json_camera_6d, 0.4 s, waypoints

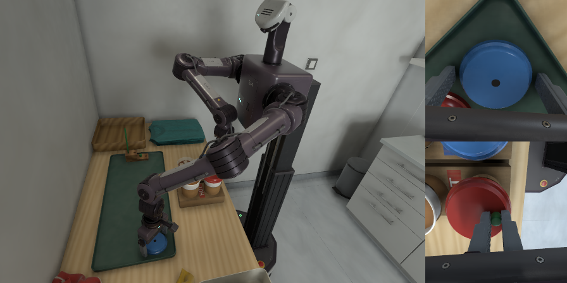R 29 133 1038, -8 83 55, 94 -11 32, 13. L -222 385 876, -9 83 55, -50 44 -74, 102. Base. Camera 838, 9 -83 -55
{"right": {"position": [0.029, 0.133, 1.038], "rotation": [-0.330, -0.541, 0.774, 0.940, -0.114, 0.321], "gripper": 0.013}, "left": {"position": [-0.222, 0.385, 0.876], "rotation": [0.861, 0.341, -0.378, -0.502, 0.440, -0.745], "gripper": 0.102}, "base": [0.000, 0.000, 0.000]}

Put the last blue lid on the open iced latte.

{"right": {"position": [0.029, 0.130, 1.036], "rotation": [-0.330, -0.541, 0.774, 0.940, -0.115, 0.321], "gripper": 0.029}, "left": {"position": [-0.220, 0.383, 0.874], "rotation": [0.861, 0.341, -0.378, -0.502, 0.440, -0.744], "gripper": 0.090}, "base": [0.000, 0.000, 0.000]}
